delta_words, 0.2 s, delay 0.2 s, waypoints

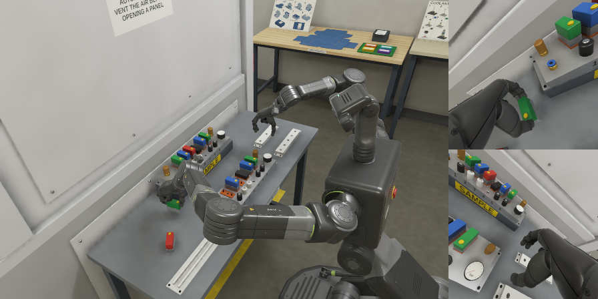R 137 829 1245, -1 100 0, -85 0 53, 64, tips 15 7 124, 24 86 125, 6 87 125, -10 40 66, -21 39 60. L -246 904 893, 0 100 0, 92 0 -38, 49, tips 15 -15 124, 24 -79 125, 6 -79 125, -10 -42 57, -22 -41 51. Base. Camera 970, -3 60 80, 100 6 0

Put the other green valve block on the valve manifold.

R right 0 tipaway 0t500500500i500500500m500500500r500501500l500500500 L right 44 up 28 away 14 close 14t504453482i498525494m499524492r500498499l500500500 B500500500
